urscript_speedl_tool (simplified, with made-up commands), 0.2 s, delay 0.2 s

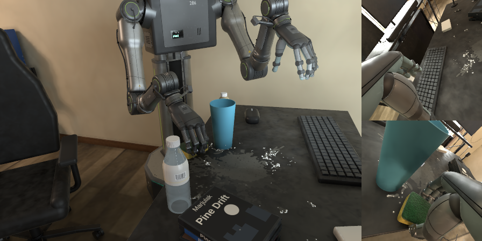R 13 449 779, 2 100 -5, 60 -5 -80, 54, tips 18 19 148, 25 91 149, 5 91 149, -15 87 145, -33 88 130. L 370 238 898, 0 100 0, -40 0 92, 114, tips 18 13 147, 25 -124 148, 5 -124 149, -15 -125 145, -33 -123 122. Camera 471, -3 41 91, 100 8 0

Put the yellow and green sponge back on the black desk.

right: speedl(in_tool([0.021, -0.018, 0.003, -0.01, 0.04, 0.32]), a=5)
right: rq_move(168)
right: set_thumb([0.000, 0.000, 0.000])
right: set_index([0.000, 0.000, 0.000])
right: set_middle([0.000, 0.000, 0.000])
right: set_ring([0.000, 0.000, 0.000])
right: set_little([0.000, 0.000, 0.000])
left: speedl(in_tool([0.000, 0.000, 0.000, 0.00, 0.00, 0.00]), a=5)
left: rq_move(0)
left: set_thumb([0.000, 0.000, 0.000])
left: set_index([0.000, 0.000, 0.000])
left: set_middle([0.000, 0.000, 0.000])
left: set_ring([0.000, 0.000, 0.000])
left: set_little([0.000, 0.000, 0.000])
